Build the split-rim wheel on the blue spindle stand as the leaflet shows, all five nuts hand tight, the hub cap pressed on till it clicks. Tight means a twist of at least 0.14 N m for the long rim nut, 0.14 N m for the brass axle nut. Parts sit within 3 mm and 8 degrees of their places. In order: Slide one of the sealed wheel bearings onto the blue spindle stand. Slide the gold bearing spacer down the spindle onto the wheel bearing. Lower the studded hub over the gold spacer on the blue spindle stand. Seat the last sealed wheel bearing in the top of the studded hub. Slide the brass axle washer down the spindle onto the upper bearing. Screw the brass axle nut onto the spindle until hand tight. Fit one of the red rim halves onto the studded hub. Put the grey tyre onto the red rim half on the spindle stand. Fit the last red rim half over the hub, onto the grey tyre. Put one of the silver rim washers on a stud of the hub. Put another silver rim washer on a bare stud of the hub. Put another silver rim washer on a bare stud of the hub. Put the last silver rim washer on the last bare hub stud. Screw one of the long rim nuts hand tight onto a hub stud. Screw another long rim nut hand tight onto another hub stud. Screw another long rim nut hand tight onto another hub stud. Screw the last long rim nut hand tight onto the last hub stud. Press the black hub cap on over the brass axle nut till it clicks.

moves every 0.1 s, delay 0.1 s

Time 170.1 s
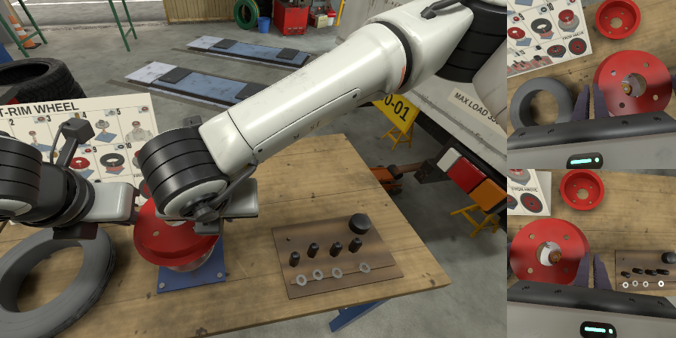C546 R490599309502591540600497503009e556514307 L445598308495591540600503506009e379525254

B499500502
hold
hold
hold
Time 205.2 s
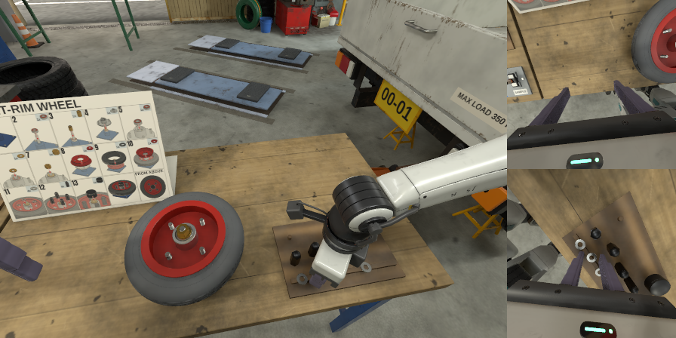C546 R540632292499600500553501585036e610536295 L404593278500600500599500517104e367534213

hold
hold
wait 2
R500489500
R499477500
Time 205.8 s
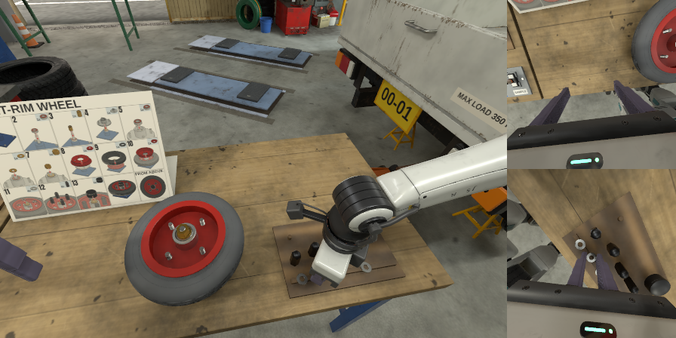C546 R540632292499600500553501585023e610536295 L404593278500600500599500517104e367534213

R492467501
R482463502500501499500
R464467503500502499500
R448473505e449483527
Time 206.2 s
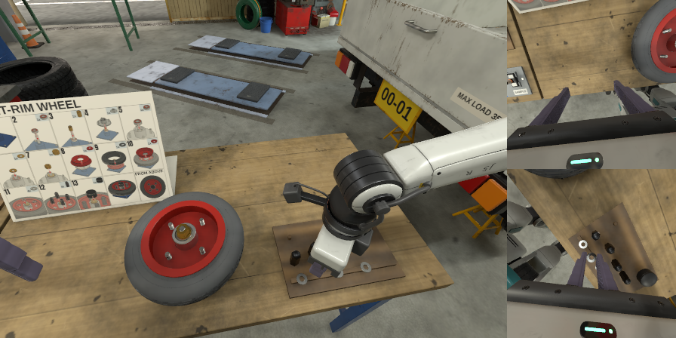C546 R536619293500600500554500584023e608529296 L404593278500600500599500517104e367534213

R440477506500502500500e441484525
R438480506500502501500e440486518
R439481506500502501500
R439482507500502501500
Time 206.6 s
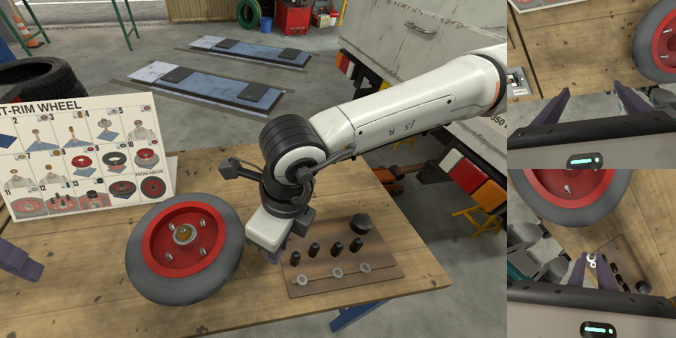C546 R512608295501600500556499583023e583522307 L404594278500600500599500517104e367534213

R442487506500502501500
R447493505
R457496505501501501500
R468498504
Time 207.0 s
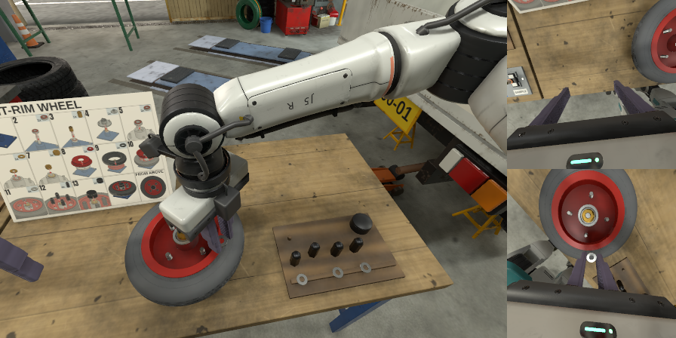C546 R486602298501600499558500581023e559521309 L404594278500600500599500517104e367534213

R482500502
R495500501500500501500
hold
hold
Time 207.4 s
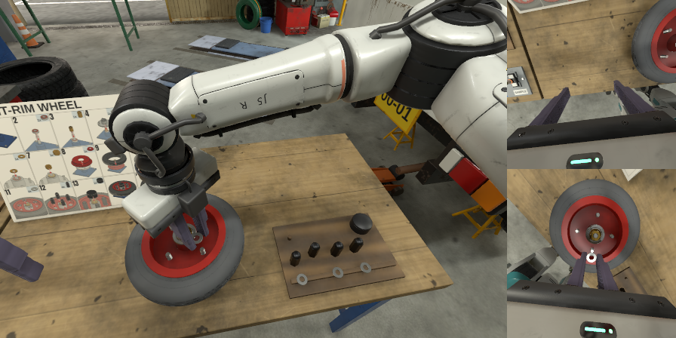C546 R477602299500600500559500581023e550522308 L404594278500600500599500517104e367534213

R500501500
hold
hold
R500501501
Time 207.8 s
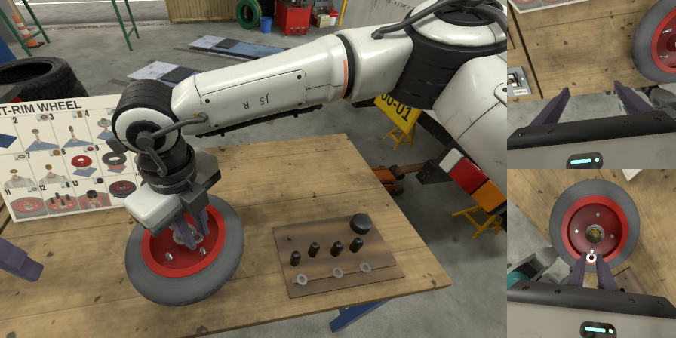C546 R477602299500600500559500581023e551522308 L404594278500600500599500517104e367534213

hold
hold
hold
R501510500
R501519500
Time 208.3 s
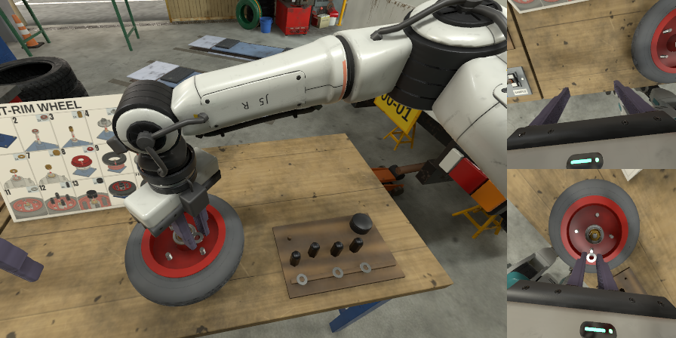C546 R477602299500600500559500581023e551523308 L404594278500600500599500517104e367534213

R500522500
R500519500
R500514500e498503500
R500509500
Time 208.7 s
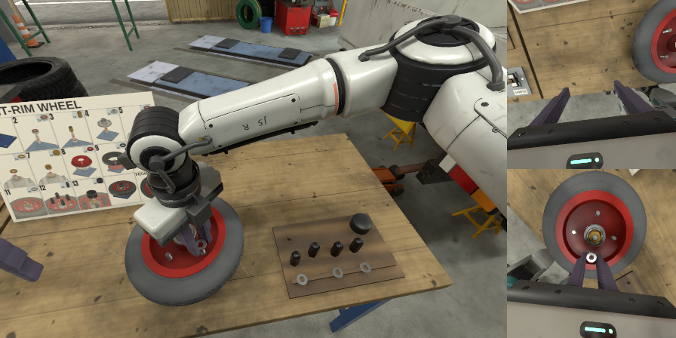C546 R477611299500600500559500581023e550527308 L404594278500600500599500517104e367534213

R500507500
R500506500
R500506500
R500507500
